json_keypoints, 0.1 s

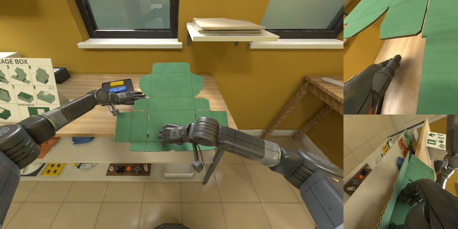R 486 0 800, 50 -3 -87, 6 100 0, 51, tips 15 14 124, 21 80 126, 4 80 125, -12 80 122, -28 82 109. L 730 238 781, 34 1 -94, -63 75 -22, 27, tips 55 -104 75, 26 -141 100, 5 -151 106, -18 -145 97, -39 -120 88. Base. Head 0 35. Camera 159 1 1275, 72 0 -69, 0 -100 0
{"right": {"points": [425.9, 3.1, 904.3, 483.7, -35.5, 800.2, 487.9, 35.2, 800.4], "thumb": [15.1, 14.1, 124.3], "index": [21.1, 79.7, 125.8], "middle": [3.8, 80.1, 125.4], "ring": [-12.5, 80.3, 121.7], "little": [-27.7, 82.2, 109.1]}, "left": {"points": [689.5, 237.0, 894.1, 715.3, 255.4, 776.0, 744.9, 220.3, 786.3], "thumb": [55.3, -103.8, 74.7], "index": [26.4, -141.1, 100.0], "middle": [4.7, -150.6, 105.7], "ring": [-17.6, -144.9, 97.2], "little": [-39.5, -120.4, 88.5]}, "base": [0.0, 0.0, 0.000], "head": [0.001, 0.612]}

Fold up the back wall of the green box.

{"right": {"points": [428.0, 3.5, 903.2, 485.6, -36.4, 799.4, 489.9, 35.0, 799.0], "thumb": [15.3, 14.0, 124.3], "index": [21.1, 79.3, 125.9], "middle": [3.4, 80.8, 125.9], "ring": [-12.4, 80.5, 121.7], "little": [-27.6, 82.4, 109.0]}, "left": {"points": [708.5, 192.6, 888.4, 734.6, 211.0, 770.3, 764.1, 175.9, 780.7], "thumb": [55.4, -104.3, 75.0], "index": [26.9, -143.8, 96.1], "middle": [4.7, -153.6, 101.9], "little": [-40.1, -123.1, 84.9]}, "base": [0.0, 0.1, 0.000]}
